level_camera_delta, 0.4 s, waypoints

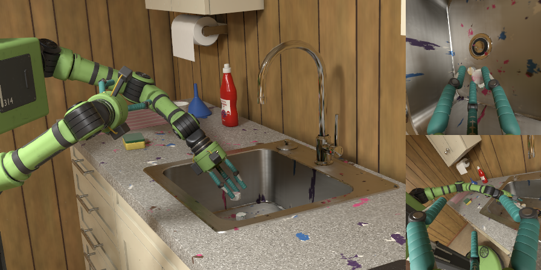R -200 298 1410, 24 7 97, 97 -3 -24, 102. L 52 620 1645, 57 79 -21, -67 30 -68, 35. Camera 1478, -2 27 96, 100 7 0

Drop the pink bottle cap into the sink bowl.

R500500500500500500500 L511567486500497500527
